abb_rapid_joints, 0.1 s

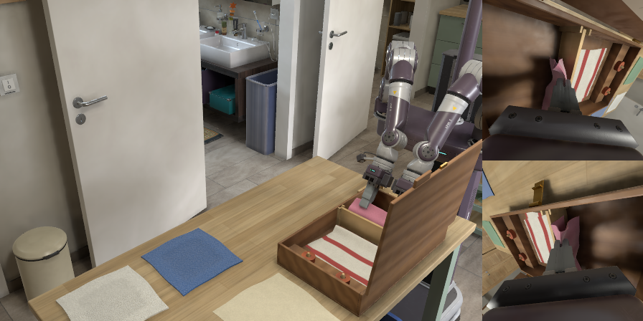R joints -31 19 53 71 -60 19 -4, 528 21 100, 53 0 -85, -85 0 -53, 3. L joints -10 3 70 72 -49 7 -33, 530 129 97, 53 0 -85, 85 -1 53, 2. Torso joints 771. Base. Camera 1704 683 953, -61 -64 -47, -72 69 0
T_ROB_R: MoveAbsJ [-31.1,18.7,52.8,70.6,-60.2,18.6,-3.9], vmax, fine, tool0;
T_ROB_R: g_MoveTo 2.6;
T_ROB_L: MoveAbsJ [-9.7,2.7,69.9,71.6,-49.4,6.5,-32.9], vmax, fine, tool0;
T_ROB_L: g_MoveTo 2.5;
Set_torso [771.0];
Set_base [0.0,0.0,0.0];

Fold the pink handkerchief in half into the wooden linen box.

T_ROB_R: MoveAbsJ [-31.3,18.2,56.1,69.0,-62.7,18.1,-0.9], vmax, fine, tool0;
T_ROB_R: g_MoveTo 2.2;
T_ROB_L: MoveAbsJ [-9.7,1.7,74.0,69.1,-50.7,6.2,-31.5], vmax, fine, tool0;
T_ROB_L: g_MoveTo 2.2;
Set_base [0.0,-0.1,0.0];
